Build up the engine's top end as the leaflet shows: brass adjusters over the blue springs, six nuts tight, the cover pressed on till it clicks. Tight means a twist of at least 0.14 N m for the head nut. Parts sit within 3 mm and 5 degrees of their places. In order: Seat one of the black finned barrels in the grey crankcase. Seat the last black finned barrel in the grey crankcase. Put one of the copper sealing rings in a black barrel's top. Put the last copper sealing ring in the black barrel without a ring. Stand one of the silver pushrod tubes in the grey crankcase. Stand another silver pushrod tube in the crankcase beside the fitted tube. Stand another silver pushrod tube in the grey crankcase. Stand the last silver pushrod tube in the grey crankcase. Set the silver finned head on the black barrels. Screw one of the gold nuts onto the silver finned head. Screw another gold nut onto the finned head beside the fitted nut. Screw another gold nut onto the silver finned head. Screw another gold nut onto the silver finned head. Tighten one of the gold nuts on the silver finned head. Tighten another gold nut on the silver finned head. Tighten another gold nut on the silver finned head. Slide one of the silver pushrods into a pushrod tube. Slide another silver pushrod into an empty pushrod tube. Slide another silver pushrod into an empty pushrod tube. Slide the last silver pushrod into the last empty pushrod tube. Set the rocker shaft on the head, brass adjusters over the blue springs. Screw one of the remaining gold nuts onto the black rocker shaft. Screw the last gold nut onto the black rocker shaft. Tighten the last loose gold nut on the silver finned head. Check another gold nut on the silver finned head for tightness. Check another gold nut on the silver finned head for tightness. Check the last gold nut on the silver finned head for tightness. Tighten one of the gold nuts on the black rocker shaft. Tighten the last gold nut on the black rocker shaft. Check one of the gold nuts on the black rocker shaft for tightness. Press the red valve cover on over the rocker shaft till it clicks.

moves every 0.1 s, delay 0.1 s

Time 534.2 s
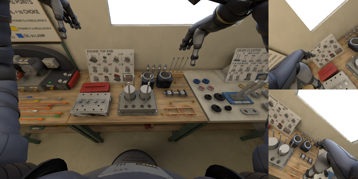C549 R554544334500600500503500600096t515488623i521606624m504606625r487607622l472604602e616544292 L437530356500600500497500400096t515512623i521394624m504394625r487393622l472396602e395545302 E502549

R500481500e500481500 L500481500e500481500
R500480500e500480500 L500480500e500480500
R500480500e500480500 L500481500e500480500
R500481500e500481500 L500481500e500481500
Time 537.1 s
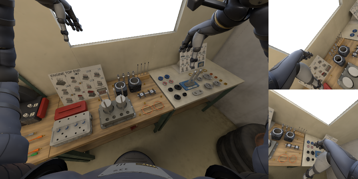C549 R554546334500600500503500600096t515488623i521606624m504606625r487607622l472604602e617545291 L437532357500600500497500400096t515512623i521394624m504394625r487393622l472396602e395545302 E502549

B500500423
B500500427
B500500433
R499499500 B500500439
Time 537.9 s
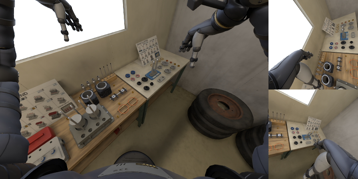C549 R554546334500600500503500600096t515488623i521606624m504606625r487607622l472604602e617545292 L437532357500600500497500400096t515512623i521394624m504394625r487393622l472396602e394545302 E502549

R498500500 B500500489
R497500500 L497500499 B505500497
B517500501
B531500501
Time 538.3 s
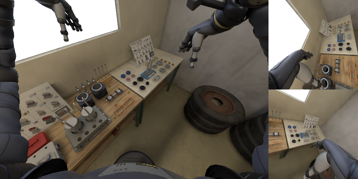C549 R554546334500600500503500600096t515488623i521606624m504606625r487607622l472604602e616545292 L437532357500600500497500400096t515512623i521394624m504394625r487393622l472396602e394545303 E502549

R501502507 B543500501
B552500501
B557500501
B556500501
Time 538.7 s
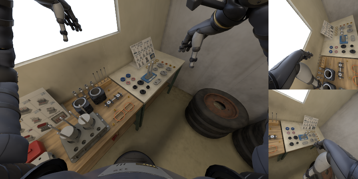C549 R554546334500600500503500600096t515488623i521606624m504606625r487607622l472604602e617545292 L437532356500600500497500400096t515512623i521394624m504394625r487393622l472396602e394545302 E502549

B551500501
B542500500
L500498496 B529500500
B514500500
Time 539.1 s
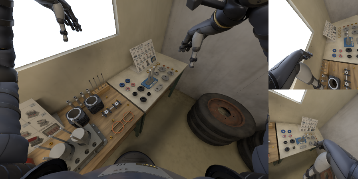C550 R554546334500600500503500600096t515488623i521606624m504606625r487607622l472604602e617544291 L437533356500600500497500400096t515512623i521394624m504394625r487393622l472396602e394545301 E502549

B504500504
B500500512
B499500523
R498500501 B499500534
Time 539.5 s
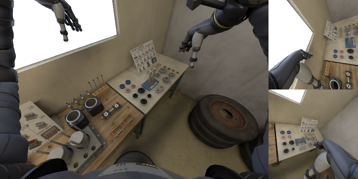C549 R554546334500600500503500600096t515488623i521606624m504606625r487607622l472604602e616544292 L437532357500600500497500400096t515512623i521394624m504394625r487393622l472396602e394545302 E502549

R497501504 L497502503 B500500544
B500500553
R498500500 L498500499 B500500561
B500500567
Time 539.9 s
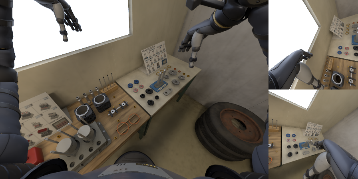C550 R554546334500600500503500600096t515488623i521606624m504606625r487607622l472604602e616544291 L437532356500600500497500400096t515512623i521394624m504394625r487393622l472396602e394545301 E502549

B500500573
L499500499 B500500577
B500500579
B500500580
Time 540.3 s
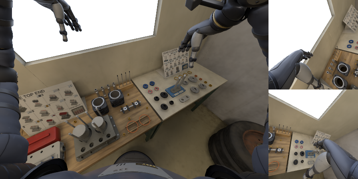C549 R554546334500600500503500600096t515488623i521606624m504606625r487607622l472604602e616544292 L437532356500600500497500400096t515512623i521394624m504394625r487393622l472396602e394545302 E502549

B500500579
B500500577
R500499499 L500499499 B500500573
B500500568
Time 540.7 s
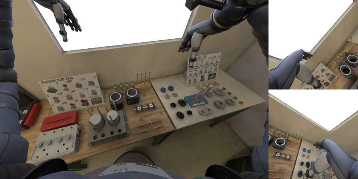C549 R554546334500600500503500600096t515488623i521606624m504606625r487607622l472604602e617544292 L436532356500600500497500400096t515512623i521394624m504394625r487393622l472396602e394545301 E502549

B500500562
B500500554
R501500499 B500500545
L502499499 B500500534
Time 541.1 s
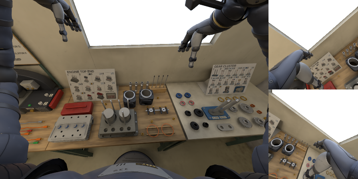C549 R554546334500600500503500600096t515488623i521606624m504606625r487607622l472604602e617544292 L436532356500600500497500400096t515512623i521394624m504394625r487393622l472396602e394545301 E502549

R502500499 B500500524
B500500513
R503500499 L503500501
hold
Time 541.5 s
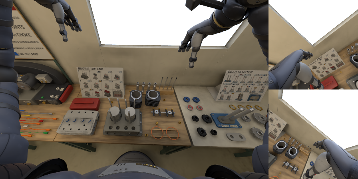C549 R554546334500600500503500600096t515488623i521606624m504606625r487607622l472604602e617544292 L437532356500600500497500400096t515512623i521394624m504394625r487393622l472396602e394545302 E502549

R501500500
hold
hold
hold
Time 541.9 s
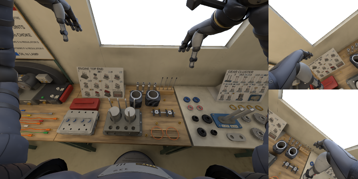C549 R554546334500600500503500600096t515488623i521606624m504606625r487607622l472604602e616544292 L437532357500600500497500400096t515512623i521394624m504394625r487393622l472396602e394545302 E502549

hold
R498502499499498501500
R494506499497496502500
R490509499495495504500e500502500
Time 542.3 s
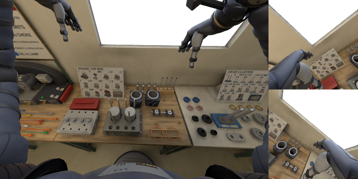C549 R553546334499600499502501600096t515488623i521606624m504606625r487607622l472604602e617545292 L437532357500600500497500400096t515512623i521394624m504394625r487393622l472396602e394545302 E502549

R487511498493493505500e501502499
R484513496492492507500e501504499
R481515494491490509500e500507500
R479515492489489511500e500507500
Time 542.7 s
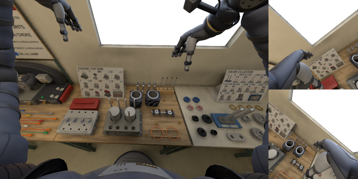C549 R548551332493599489492510599096t515488623i521606624m504606625r487607622l472604602e617546292 L437532357500600500497500400096t515512623i521394624m504394625r487393622l472396602e395545302 E502549

R476515490487489513500e500507500
R473515488486489515500e501509499
R471513487484489518500e501511500
R469508486483490521500e500512500
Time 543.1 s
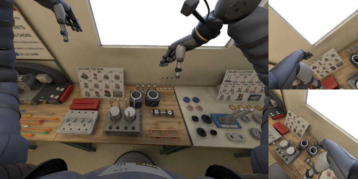C549 R537558327478593469472525593096t515488623i521606624m504606625r487607622l472604602e617550292 L437533357500600500497500400096t515512623i521394624m504394625r487393622l472396602e394545302 E502549

R469504486482491524500e502513498
R470499488480493526500e503513497
R472493492479497528500e502514497
R474487498478500530500e500515498
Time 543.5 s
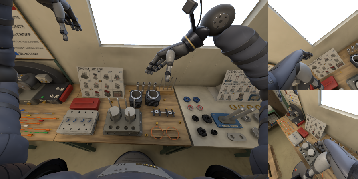C549 R523558321457569442450535579096t515488623i521606624m504606625r487607622l472604602e617554292 L437532357500600500497500400096t515512623i521394624m504394625r487393622l472396602e395545302 E502549

R477483506476504531500e501516497
R482481516474509532500e502515496
R487479528472514532500e502517495
R493478540468518531500e501515496
